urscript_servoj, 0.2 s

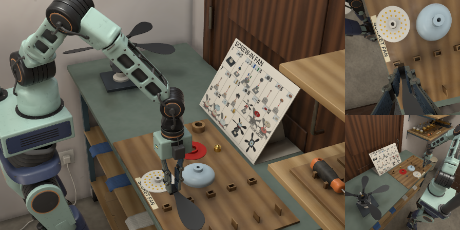R joints 82 42 33 109 -34 39 -113, 285 -392 104, 0 0 -100, 99 -11 0, 15. Torso joints 433. Base. Camera -299 -1432 1122, 41 73 -54, 87 -49 -1
servoj([1.4397, 0.7301, 0.5679, 1.9021, -0.6009, 0.6848, -1.9726])
rq_move(227)
set_torso([0.433])
set_base([0.000, 0.000, 0.0000])

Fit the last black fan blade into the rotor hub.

servoj([1.3350, 0.7024, 0.5898, 1.8894, -0.5862, 0.7220, -1.7974])
rq_move(255)
set_base([0.000, 0.000, 0.0001])
